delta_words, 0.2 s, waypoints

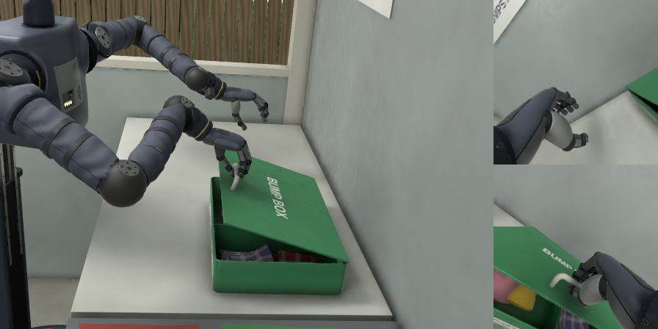R 23 623 1412, 27 96 1, 96 -27 8, 0, tips 15 38 123, 20 54 124, 4 53 125, -12 57 121, -27 53 109. L 71 615 1784, 45 89 8, -88 45 -14, 52, tips 15 -13 125, 21 -80 125, 4 -81 126, -12 -81 122, -27 -83 110. Base. Camera 832, 3 39 92, 100 -8 0

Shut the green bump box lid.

R left 12 down 29 near 1 tipaway 1 tipright 2 close 1t503521491i500491496m500494497r500497499l500498499 L left 3 down 11 away 1 tipleft 1t500500500i500500500m500500500r500500500l500500500 B500500500
